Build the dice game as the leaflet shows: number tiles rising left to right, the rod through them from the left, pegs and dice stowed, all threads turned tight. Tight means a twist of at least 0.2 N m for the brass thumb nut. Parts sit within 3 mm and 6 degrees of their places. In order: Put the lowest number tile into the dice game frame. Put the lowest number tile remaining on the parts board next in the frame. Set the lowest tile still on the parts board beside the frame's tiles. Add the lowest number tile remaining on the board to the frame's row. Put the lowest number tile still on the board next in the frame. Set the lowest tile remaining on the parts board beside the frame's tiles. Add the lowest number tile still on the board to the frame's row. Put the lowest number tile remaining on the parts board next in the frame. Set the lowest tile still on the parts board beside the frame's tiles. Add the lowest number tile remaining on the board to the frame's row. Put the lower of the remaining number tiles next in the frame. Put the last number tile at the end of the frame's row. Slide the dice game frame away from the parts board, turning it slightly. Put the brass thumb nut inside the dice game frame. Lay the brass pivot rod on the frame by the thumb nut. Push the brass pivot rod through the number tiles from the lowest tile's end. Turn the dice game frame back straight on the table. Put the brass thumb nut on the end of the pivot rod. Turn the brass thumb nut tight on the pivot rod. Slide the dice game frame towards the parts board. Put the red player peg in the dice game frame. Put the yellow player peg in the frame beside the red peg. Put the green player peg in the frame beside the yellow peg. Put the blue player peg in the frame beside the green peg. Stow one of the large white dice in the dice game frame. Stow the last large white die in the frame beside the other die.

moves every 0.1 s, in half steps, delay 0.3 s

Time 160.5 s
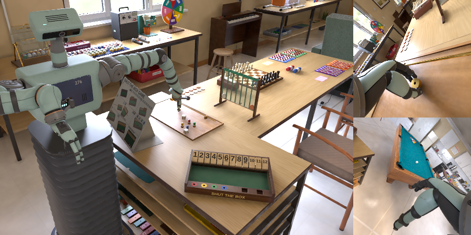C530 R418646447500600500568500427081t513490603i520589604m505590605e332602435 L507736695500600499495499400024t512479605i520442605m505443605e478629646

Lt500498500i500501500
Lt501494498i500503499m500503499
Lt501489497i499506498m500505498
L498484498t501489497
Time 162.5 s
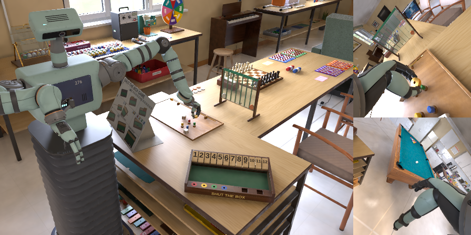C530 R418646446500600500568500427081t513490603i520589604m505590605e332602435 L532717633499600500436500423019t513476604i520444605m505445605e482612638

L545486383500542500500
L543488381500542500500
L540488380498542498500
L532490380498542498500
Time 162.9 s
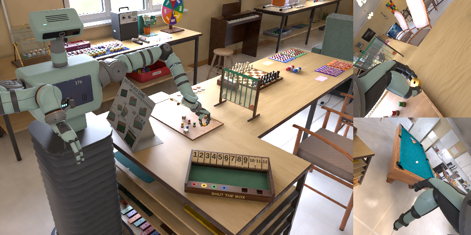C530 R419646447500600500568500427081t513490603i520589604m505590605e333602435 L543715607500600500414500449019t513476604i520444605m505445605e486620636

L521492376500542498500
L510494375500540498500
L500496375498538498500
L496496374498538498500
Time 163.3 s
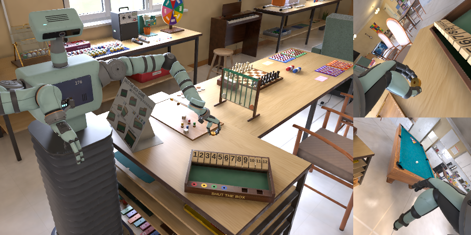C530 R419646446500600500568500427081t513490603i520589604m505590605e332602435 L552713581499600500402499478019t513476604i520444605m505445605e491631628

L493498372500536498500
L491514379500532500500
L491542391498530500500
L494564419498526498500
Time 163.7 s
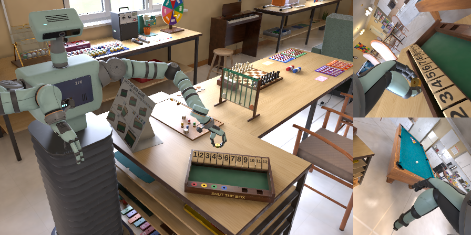C530 R418646446500600500568500427081t513490603i520589604m505590605e332602435 L554713552500600500400500508019t513476604i520444605m505445605e497640615

L496578456498522498500
L496574484498516498500
L497556497500508498500
L496534501
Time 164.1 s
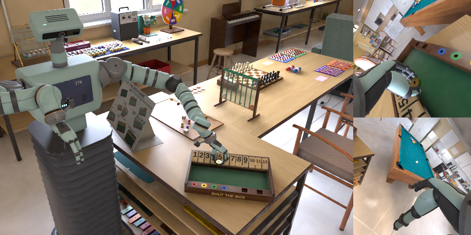C530 R418646446500600500568500427081t513490603i520589604m505590605e332602435 L553721529500600501405500531019t513476604i520444605m505445605e498650598

hold
L498500502498500500500
L498498502
Lt500491498
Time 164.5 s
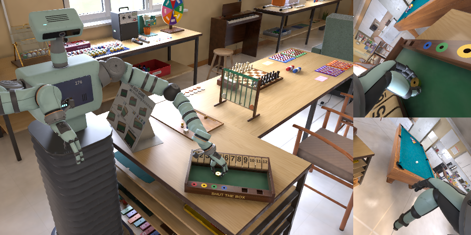C530 R418646447500600500568500427081t513490603i520589604m505590605e332602435 L553734526500600501407500538019t513476604i520444605m505445605e496658592

Lt500495499i500503500m500502500
L498494500t501500500i500500501m500501500
Lt500501500i500499500m500499500
L498494500t500502500i500498500m500498500
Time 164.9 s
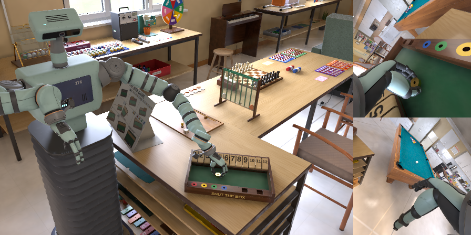C530 R418646446500600500568500427081t513490603i520589604m505590605e332602435 L553735526500600500408500538019t513476604i520444605m505445605e496658592

L498494500t500502500m500497500
L498492500t500502500i500497500m500497500
L498484502t500505500i500496500m500495500
L497468503t500505500
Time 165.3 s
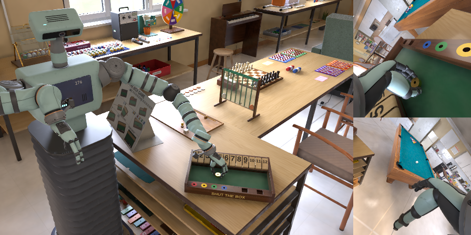C530 R418646446500600500568500427081t513490603i520589604m505590605e332602435 L553734526500600500407500538022t513478604i520443605m506444605e496658592

L497444507500496500500
L502416516500488500500i500499500
L506412542500482500500
L510432580500478500500
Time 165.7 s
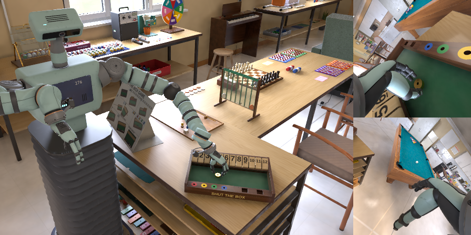C530 R418646446500600500568500427081t513490603i520589604m505590605e332602435 L553731526500600500407500538031t513482604i520439606m506439605e497656594

L516458607500476502500
L519482619500474502500
L520494623500472500500
L520496621500470500500
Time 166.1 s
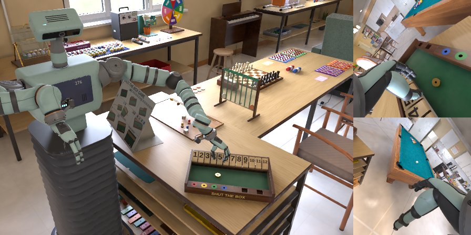C530 R418646446500600500568500427081t513490603i520589604m505590605e332602435 L554715536501600500404501526033t513484604i520438606m506438605e499644604

L516498622502470502500
L509498621502468502500
L503496620500468500500
L497496622500468500500
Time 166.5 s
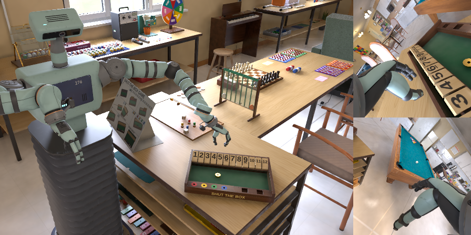C530 R418646447500600500568500427081t513490603i520589604m505590605e332602435 L559713562500600499400500505033t513484604i520438606m506438605e496637619

L493496623502468500500
L493496623502468500500
L491496623500470500500
L491496621500470500500
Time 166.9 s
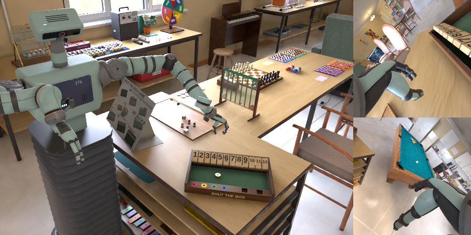C530 R418646446500600500568500427081t513490603i520589604m505590605e332602435 L560713589500600499402500481033t513484604i520438606m506438605e491630629

L491496621502470500500
L491496621502472500500
L490496619500474500500
L492496617500476500500
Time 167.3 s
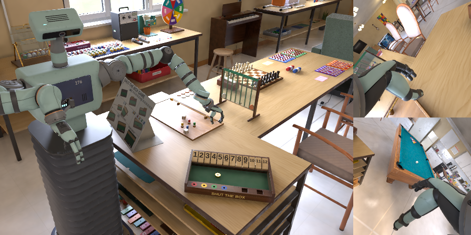C530 R418646447500600500568500427081t513490603i520589604m505590605e332602435 L559713617500600499409500459033t513484604i520438606m506438605e486622635

L492496609502480500500
L492496592502484500500
L494496571500488500500
L493496551500492500500
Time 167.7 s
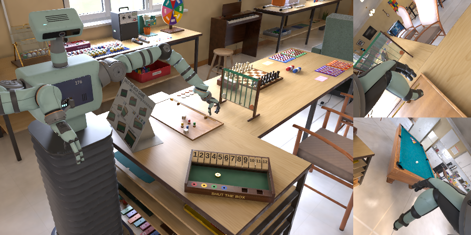C530 R418646447500600500568500427081t513490603i520589604m505590605e332602435 L558713643500600499419500441033t513484604i520438606m506438605e484619638

L495496530502496500500
L497496513502498500500
hold
hold
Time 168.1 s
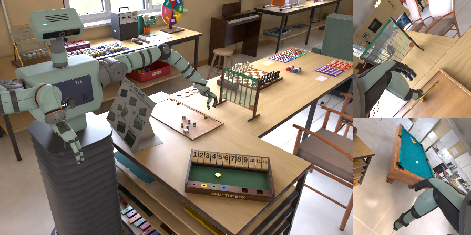C530 R419646447500600500568500427081t513490603i520589604m505590605e332602435 L557713660500600499425500434033t513484604i520438606m506438605e483621640

B499500500
B492500500
B480500500
B467499500
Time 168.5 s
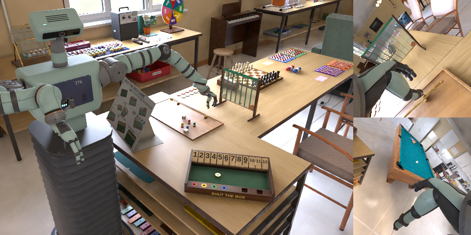C530 R418646446500600500568500427081t513490603i520589604m505590605e332602435 L557713661500600500426500433033t513484604i520438606m506438605e483621640

B456499500
B447499500
B441499499
B440499499
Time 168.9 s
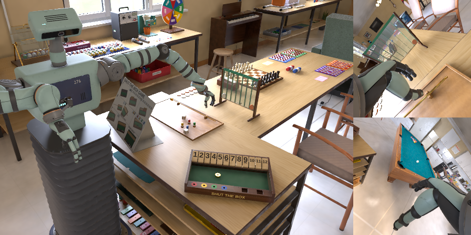C530 R414647451499600500568501427081t513490603i520589604m505590605e326602442 L552714666500600500426500433033t513484604i520438606m506438605e477621646

B443499500
B448499500
B457499500
B469500500
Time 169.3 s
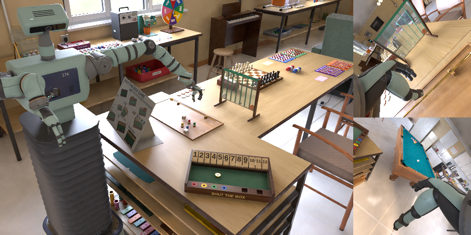C530 R394645471500600500568500427081t513490603i520589604m505590605e309602460 L533713686500600500426500433033t513484604i520438606m506438605e460621664

B482500500
hold
hold
hold
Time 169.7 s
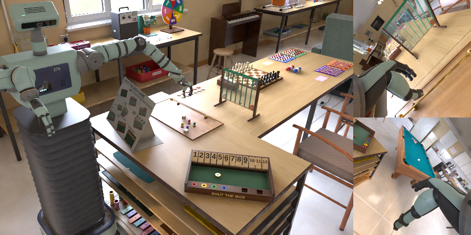C530 R381645485500600499568499427081t513490603i520589604m505590605e296602473 L520713700501600500426500433033t513484604i520438606m506438605e447621677

hold
hold
hold
L495514505t500495500i500506500m500505500
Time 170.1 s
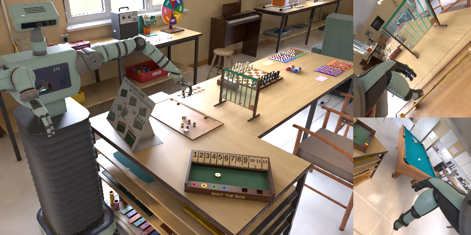C530 R382646485500600500568500427081t513490603i520589604m505590605e295602474 L520713700500600500426500433033t513484604i520438606m506438605e446621678

L498534502
L498552502t500495500m500505500
L497558503m500501500
L497548503t500493499i499504499m500503499
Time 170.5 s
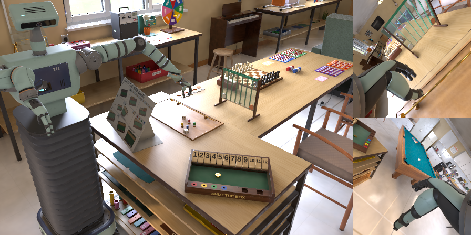C530 R381646486500600500568500427081t513490603i520589604m505590605e295602474 L519715701500600500426500433031t513483604i520439606m506439605e446622679

L497530503t500499500i500501500m500501500
L496514501i500499500
hold
Li500499500
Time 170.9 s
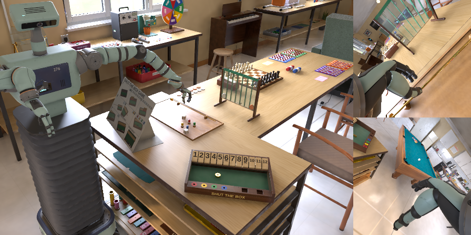C530 R381646485500600500568500427081t513490603i520589604m505590605e295602474 L519727701500600500426500433020t513477604i520444605m506443605e446634678

L498496500
hold
L498498500
L502506498500498500500
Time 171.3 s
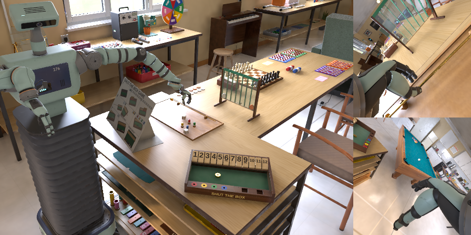C530 R381646485500600500568500427081t513490603i520589604m505590605e295602474 L519729701500600500426500433020t513477604i520444605m506444605e446636677

L503516495
L501518496
L499518496
hold
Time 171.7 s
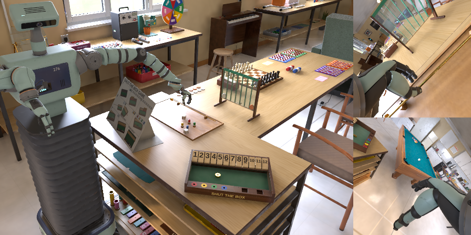C530 R381646485500600500568500427081t513490603i520589604m505590605e295602474 L520730701500600500426500433021t513477604i520444605m506444605e447638677

L498500500
hold
hold
Lt500497500i500503500m500503500
